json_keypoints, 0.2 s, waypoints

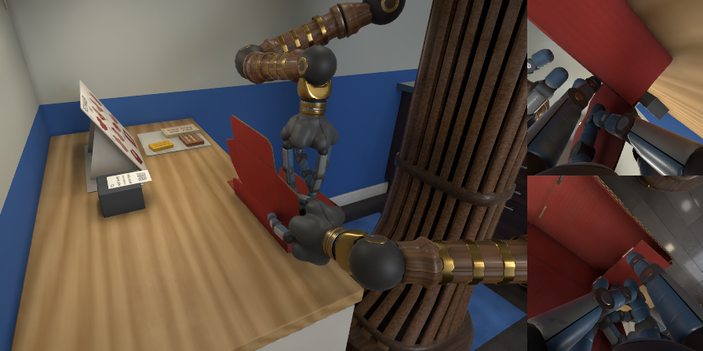R 531 24 989, 4 1 -100, 2 100 1, 0, tips 0 28 160, 32 5 190, -1 36 190, -32 3 190. L 612 85 949, -3 -95 -31, 2 31 -95, 0, tips 0 -28 160, 34 -8 190, -1 -38 190, -32 -3 189. Base. Camera 950 608 1382, -41 -79 -46, -89 46 1
{"right": {"points": [525.9, 23.0, 1108.9, 530.6, 14.3, 988.8, 531.0, 34.3, 989.1], "thumb": [0.0, 28.1, 159.7], "index": [31.8, 4.9, 189.8], "middle": [-1.4, 35.6, 189.9], "ring": [-32.2, 3.4, 189.7]}, "left": {"points": [616.1, 199.1, 986.2, 612.2, 88.2, 939.6, 611.8, 82.0, 958.6], "thumb": [0.0, -28.3, 159.8], "index": [34.2, -7.7, 190.0], "middle": [-1.4, -38.2, 190.4], "ring": [-31.7, -3.1, 189.3]}, "base": [0.0, 0.0, 0.000]}

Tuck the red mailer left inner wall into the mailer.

{"right": {"points": [528.7, 23.0, 1095.5, 534.2, 15.1, 975.4, 534.7, 35.1, 975.8], "thumb": [0.0, 29.2, 158.9], "index": [31.6, 5.0, 189.9], "middle": [-1.4, 33.5, 189.4], "ring": [-32.4, 3.4, 189.3]}, "left": {"points": [615.6, 199.8, 986.3, 611.8, 88.9, 939.6, 611.4, 82.7, 958.6], "thumb": [0.0, -30.0, 158.5], "index": [34.4, -5.1, 190.1], "middle": [-0.9, -35.8, 190.3], "ring": [-31.3, -2.9, 189.6]}, "base": [-0.2, 0.0, 0.000]}
